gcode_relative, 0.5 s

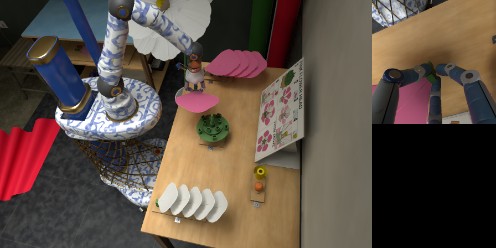R 381 168 905, -6 4 -100, 78 62 -3, 11, tips 0 -14 146, 10 6 147, -12 10 148. Base. Camera 635 -702 1933, -21 53 -82, 97 21 -11

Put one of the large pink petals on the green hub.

G91 G1 X18.3 Y-74.5 Z9.3 A0.0 B-2.0 C-32.6 S0.0
